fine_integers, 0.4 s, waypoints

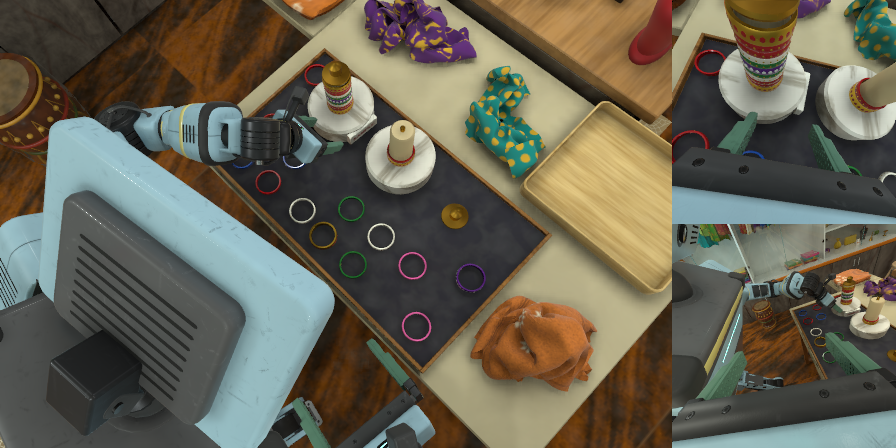R 304 -128 356, -3 92 -40, 100 2 -4, 110. L 554 302 83, 62 7 -78, 12 -99 0, 72. Base. Camera 353 -151 1004, 11 29 -95, 80 -59 -9
30425,-12765,35564,-14956,-14911,-9446,11000,55387,30166,8331,-29241,-1723,-10303,7209,0,0,0

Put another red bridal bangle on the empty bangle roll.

30421,-12752,35582,-14959,-14917,-9443,11000,48748,43128,5555,-27087,-7611,-9511,7208,-2,-1,0
